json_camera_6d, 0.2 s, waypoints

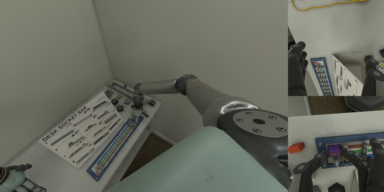R -51 181 897, -6 68 73, -53 60 -60, 19, tips 0 -22 144, 23 79 145, 0 14 146, -23 79 145. L -504 380 503, 1 64 77, -71 -53 46, 126, tips 0 76 145, 23 -74 147, 0 -74 147, -23 -74 147. Base. Head -30 50. Camera 841, 0 -64 -77
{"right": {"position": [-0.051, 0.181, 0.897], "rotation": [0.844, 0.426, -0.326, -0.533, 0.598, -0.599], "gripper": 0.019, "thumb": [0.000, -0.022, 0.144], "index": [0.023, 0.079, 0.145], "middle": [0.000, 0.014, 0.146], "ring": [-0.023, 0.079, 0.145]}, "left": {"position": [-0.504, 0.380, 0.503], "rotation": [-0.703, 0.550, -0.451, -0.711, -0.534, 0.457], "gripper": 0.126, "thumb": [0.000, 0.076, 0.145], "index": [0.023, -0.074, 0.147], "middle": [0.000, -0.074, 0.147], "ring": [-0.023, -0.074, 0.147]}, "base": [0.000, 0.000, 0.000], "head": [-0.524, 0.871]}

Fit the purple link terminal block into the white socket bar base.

{"right": {"position": [-0.051, 0.185, 0.902], "rotation": [0.844, 0.425, -0.326, -0.533, 0.598, -0.599], "gripper": 0.004, "thumb": [0.000, 0.003, 0.133], "index": [0.023, 0.079, 0.145], "middle": [0.000, -0.023, 0.123], "ring": [-0.023, 0.079, 0.145]}, "left": {"position": [-0.505, 0.380, 0.503], "rotation": [-0.703, 0.550, -0.451, -0.711, -0.534, 0.457], "gripper": 0.126, "thumb": [0.000, 0.076, 0.145], "index": [0.023, -0.074, 0.147], "middle": [0.000, -0.074, 0.147], "ring": [-0.023, -0.074, 0.147]}, "base": [0.000, 0.000, 0.000], "head": [-0.524, 0.871]}
